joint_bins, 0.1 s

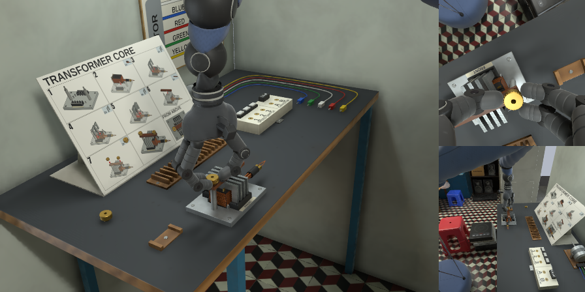R joints -32 118 19 128 -63 9 139, 548 -479 898, 0 1 -100, 100 6 0, 21, tips 0 -23 159, 15 21 160, -15 21 160. Torso joints 621. Camera 834 261 1390, -34 -82 -46, -92 40 -5

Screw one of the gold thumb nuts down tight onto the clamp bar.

129 130 126 128 130 129 91 37 128 128 128 128 129 128 128 128 128 128
